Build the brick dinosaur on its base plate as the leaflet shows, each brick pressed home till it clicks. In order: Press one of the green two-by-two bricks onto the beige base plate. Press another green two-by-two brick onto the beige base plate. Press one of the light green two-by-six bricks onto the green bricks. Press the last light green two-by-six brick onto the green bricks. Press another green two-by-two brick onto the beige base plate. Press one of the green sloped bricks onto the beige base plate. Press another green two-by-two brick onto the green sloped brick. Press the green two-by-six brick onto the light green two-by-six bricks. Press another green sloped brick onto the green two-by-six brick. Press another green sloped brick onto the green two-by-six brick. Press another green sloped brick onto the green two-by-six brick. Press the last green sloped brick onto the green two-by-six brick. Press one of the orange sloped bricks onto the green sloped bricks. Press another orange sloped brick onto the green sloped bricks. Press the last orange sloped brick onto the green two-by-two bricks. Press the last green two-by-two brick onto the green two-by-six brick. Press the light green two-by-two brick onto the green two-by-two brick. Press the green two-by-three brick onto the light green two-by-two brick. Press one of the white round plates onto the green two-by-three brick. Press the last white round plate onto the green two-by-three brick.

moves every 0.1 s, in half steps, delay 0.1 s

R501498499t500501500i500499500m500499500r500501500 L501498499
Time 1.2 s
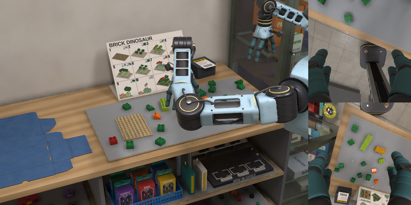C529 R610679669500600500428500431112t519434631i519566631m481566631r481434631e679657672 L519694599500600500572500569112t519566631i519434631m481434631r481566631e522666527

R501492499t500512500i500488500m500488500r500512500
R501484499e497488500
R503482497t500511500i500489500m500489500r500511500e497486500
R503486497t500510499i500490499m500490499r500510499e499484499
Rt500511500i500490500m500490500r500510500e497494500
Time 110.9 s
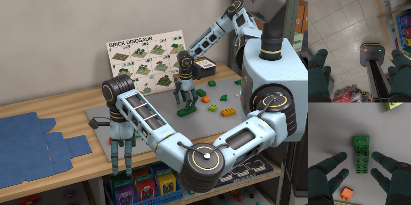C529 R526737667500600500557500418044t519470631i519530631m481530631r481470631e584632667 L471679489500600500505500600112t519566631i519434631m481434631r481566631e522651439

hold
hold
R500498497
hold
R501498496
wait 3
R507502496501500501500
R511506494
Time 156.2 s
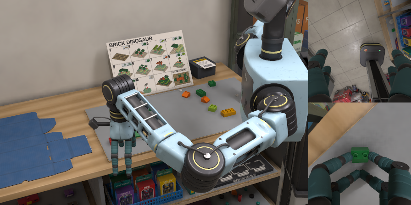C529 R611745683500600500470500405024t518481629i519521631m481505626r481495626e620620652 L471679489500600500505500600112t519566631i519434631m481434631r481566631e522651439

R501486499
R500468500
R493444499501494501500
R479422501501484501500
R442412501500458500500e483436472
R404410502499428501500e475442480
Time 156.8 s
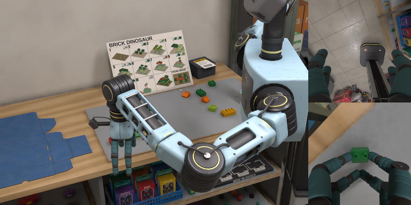C529 R610738683499600501472500404024t518481629i519521631m481505626r481495626e620615649 L471679489500600500505500600112t519566631i519434631m481434631r481566631e522651439

R363426500497398500500e466460497
R337444497497378500500
R322468490497366500500
R316484484497360500500
R316494476499358501500e451542556
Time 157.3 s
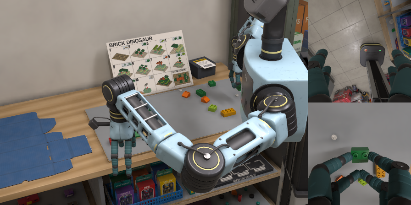C529 R589725683500600499526499404024t518481629i519521631m481505626r481495626e613608648 L471679489500600500505500600112t519566631i519434631m481434631r481566631e522652439

R319498470499358501500
R319498462499358501500
R324498455499360501500
R327498446499360501500
R328498439500360503500t501529485i500453468
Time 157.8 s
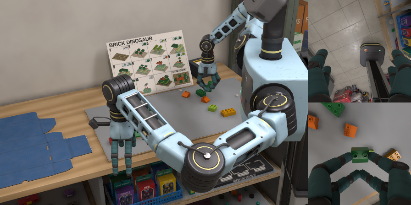C529 R549724677503600498597497476024t518481629i519521631m481505626r481495626e602618660 L471679489500600500505500600112t519566631i519434631m481434631r481566631e522651439

R331498431501360501500
R334498425501360501500
R335498418501360501500
R340502411501360501500
R341510404501360501500
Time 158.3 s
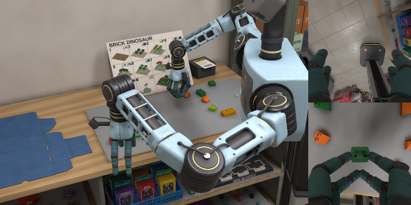C529 R519724666504600501581496559024t519481629i519521631m481505626r481495626e584639668 L471679489500600500505500600112t519566631i519434631m481434631r481566631e523651439

R345518397501362501500e366632463
R359526397503372503500
R376530403503386503500
R412530424503414503500
R444524449503444503500
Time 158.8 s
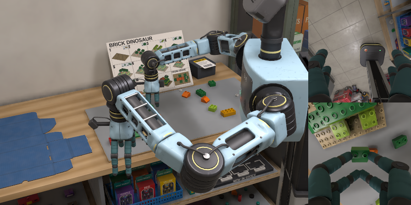C529 R486728646502600503494497600024t519481629i519521631m481505626r481495626e560663662 L471679489500600500505500600112t519566631i519434631m481434631r481566631e523651439

R473516473500470503500
hold
hold
hold
R501500499501500501500
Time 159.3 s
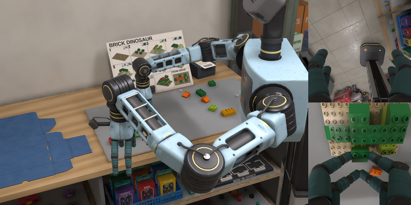C529 R479731639500600504470496595024t519481629i519521631m481505626r481495626e553668658 L471679489500600500505500600112t519566631i519434631m481434631r481566631e523651439

hold
hold
R499502499500498500500
R493504499501496499500
R493506499t499529486i501453467
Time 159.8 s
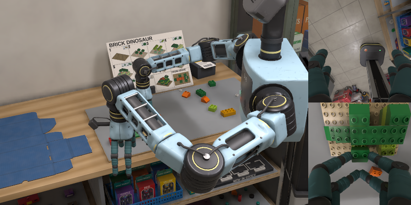C529 R479731639499600504469496595024t519481629i519521631m481505626r481495626e553668658 L471679489500600500505500600112t519566631i519434631m481434631r481566631e523651439

R494506497
R499508499
R501510499
R503516500
R503520500
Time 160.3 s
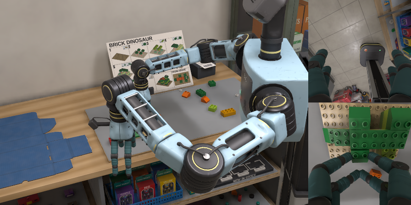C529 R477733639500600505468495595024t518481630i519521631m481505626r481495626e551669656 L471679489500600500505500600112t519566631i519434631m481434631r481566631e523651439

R503524500
R503526500
R503526500t500530484i500454469
R504526501
hold
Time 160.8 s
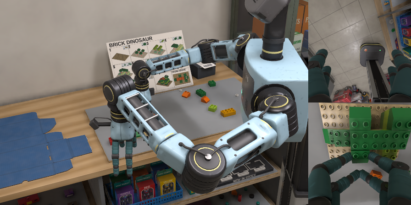C529 R477734638498600505468495595024t518481629i519521631m481505626r481495626e551669656 L472679488500600500505500600112t519566631i519434631m481434631r481566631e523651439

hold
R503512503500500497500t500523490i500462480m500475483r500524484
R501504501500500500500t500508497i500486495m500491495r500509495
R503502500t500499500i500501500m500501500r500499500
R503500500t500497500i500503500m500503500r500497500
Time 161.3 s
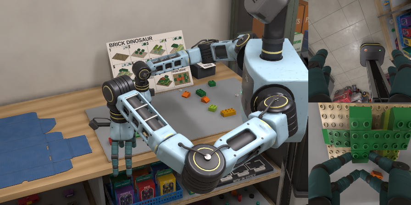C529 R477734638498600505468495595026t518480629i519522631m481505627r481495626e551669656 L472679489500600500505500600112t519566631i519434631m481434631r481566631e522651439

R503498500t500495500i500505500m500505500r500495500
R503494500t500490501i500509500m500517503r500484503
R503476500t500489501i500507500m500518503r500482503
R503456500t500495501i500502500m500516503r500484503
R504430507t500500501m500510502r500489502
